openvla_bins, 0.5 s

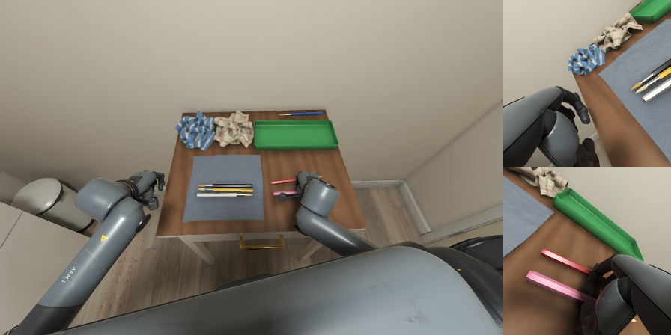R 169 89 709, 1 55 83, 17 -82 54, 1, tips 18 32 107, 25 56 108, 6 44 66, -13 42 58. L -294 86 635, -1 56 83, 4 83 -55, 12, tips 18 -27 107, 26 -66 109, 6 -44 75, -13 -40 66. Base. Head -13 56. Camera 1438, 0 -55 -83

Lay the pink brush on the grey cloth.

129 123 121 128 128 128 0 128 128 128 128 128 128 128 128 128 128 128 128 128 128 128 128 128 128 31 128 128 128 128 128 128 128 128 128 128 128 128 128 128 128 128 128
